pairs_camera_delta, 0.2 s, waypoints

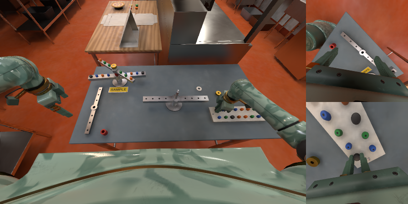R 400 45 657, 1 51 86, -32 81 -48, 19. L -403 13 493, 2 51 86, -52 -73 44, 110. Base. Camera 617, 0 -51 -86

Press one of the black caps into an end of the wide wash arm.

R: position x=+0 y=-5 z=-8 grip=-19 | L: position x=-1 y=-1 z=+1 | base forward=+0 left=+1 turn_left=+0.0
